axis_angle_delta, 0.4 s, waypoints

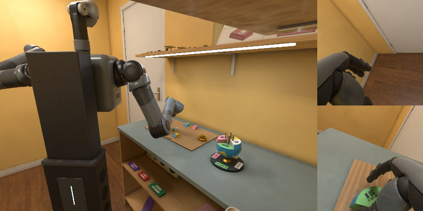R 448 -323 39, -9 28 -96, 85 53 8, 84, tips 17 21 123, 28 90 125, 6 153 101, -17 96 121. L 416 444 397, 0 -1 -100, -100 -1 0, 96, tips 17 13 122, 29 -106 123, 6 -107 125, -18 -107 121. Base. Camera -666 -384 495, 97 7 -25, 6 -100 -1

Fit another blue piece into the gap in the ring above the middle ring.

right position: 0.0 0.1 -1.1; rotation: 0.19 -0.84 -0.51 0.3; gripper: 8.4; thumb: 0.0 0.0 0.0; index: 0.0 0.0 0.0; middle: 0.0 0.0 0.0; ring: 0.0 0.0 0.0
left position: 0.0 0.0 0.0; rotation: -0.89 0.15 0.42 0.4
base: 0.0 0.0 0.0
